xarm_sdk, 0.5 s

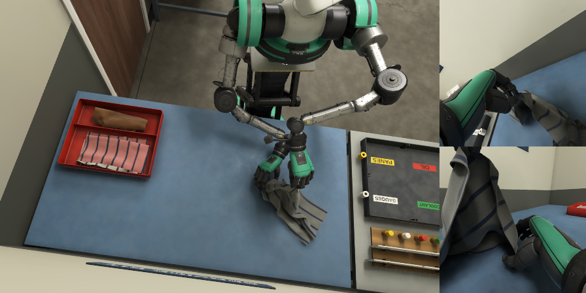R 548 -86 852, 79 -5 -61, 29 -84 45, 51, tips 15 14 124, 21 80 126, 4 80 125, -12 80 122, -28 82 109. L 573 -37 1031, 35 6 -94, -92 -17 -35, 0, tips 18 -45 122, 22 -57 124, 4 -57 124, -13 -53 122, -28 -55 109. Base. Camera 824 -394 2083, -35 8 -93, 5 100 7
right.set_servo_cartesian([548.1, -86.3, 851.6, 143.7, -40.4, 44.7])
right.set_gripper_position(451)
right.move_thumb(15.0, 13.7, 124.5)
right.move_index(21.1, 79.6, 125.6)
right.move_middle(4.3, 79.7, 125.4)
right.move_ring(-12.5, 80.3, 121.5)
right.move_little(-27.7, 81.9, 109.3)
left.set_servo_cartesian([573.4, -37.4, 1031.3, -159.5, 0.0, -79.7])
left.set_gripper_position(0)
left.move_thumb(17.7, -44.9, 121.6)
left.move_index(21.7, -56.7, 124.5)
left.move_middle(4.0, -57.2, 124.3)
left.move_ring(-12.6, -53.4, 121.8)
left.move_little(-28.0, -55.4, 109.5)
base.move(0.0, 0.0, 0.0)

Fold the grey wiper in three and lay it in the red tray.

right.set_servo_cartesian([547.6, -87.6, 852.3, 143.7, -40.3, 44.1])
right.set_gripper_position(483)
right.move_thumb(15.1, 12.6, 124.5)
right.move_index(21.1, 80.9, 125.6)
right.move_middle(4.3, 80.9, 125.4)
right.move_ring(-12.5, 81.5, 121.6)
right.move_little(-27.6, 83.8, 109.3)
left.set_servo_cartesian([575.7, -38.7, 1031.6, -159.4, -0.1, -79.7])
left.move_thumb(19.0, -66.5, 110.5)
left.move_index(20.3, -43.0, 119.1)
left.move_middle(4.4, -50.5, 121.3)
left.move_ring(-12.6, -54.1, 121.8)
left.move_little(-27.9, -56.2, 109.5)
base.move(0.1, 0.0, 0.0)
